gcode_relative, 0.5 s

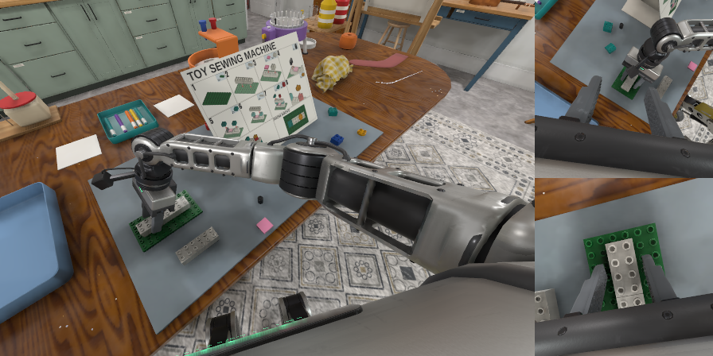R 390 208 39, -22 40 -89, 88 48 0, 45. L 368 293 354, 44 -37 -82, -65 -76 0, 54. Base. Head -14 52. Camera 113 -18 483, 60 -15 -79, -24 -97 0

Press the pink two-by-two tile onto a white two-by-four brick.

T1 G91 G1 X3.1 Y-9.5 Z28.1 A0.0 B0.0 C-2.2 S44.6
T2 G91 G1 X-1.4 Y-23.4 Z-17.3 A0.0 B0.3 C-1.2 S53.6
